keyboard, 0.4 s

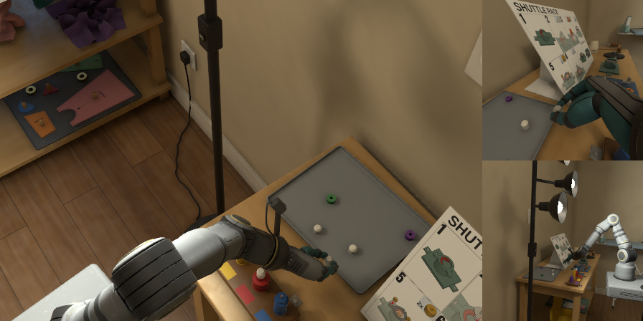R 165 1117 534, 55 69 47, 65 0 -76, 4, tips 13 29 104, 13 53 105, 6 38 53. Base. Camera 1214, 0 83 56, 100 0 0

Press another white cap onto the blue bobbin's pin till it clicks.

> a51 r12 s36 e15 x4
